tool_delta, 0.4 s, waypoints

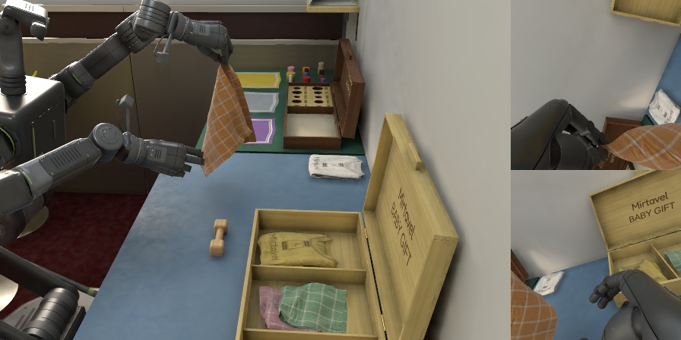R -175 545 1101, 31 55 78, 93 -1 -36, 47, tips 15 16 124, 23 78 125, 6 78 125, -10 40 66, -22 39 60. L -87 354 1291, 28 71 64, -96 20 20, 0, tips 17 -42 124, 25 -49 126, 6 -43 123, -10 -43 56, -22 -42 51. Base. Camera 1561, -1 47 88, 100 1 0

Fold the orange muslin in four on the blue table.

R477492507500501502499t500499500i500500500m500500500r500500500l500500500 L500500500502485503500t502467482i492517492m498511492r500500500l501501501 B500500500
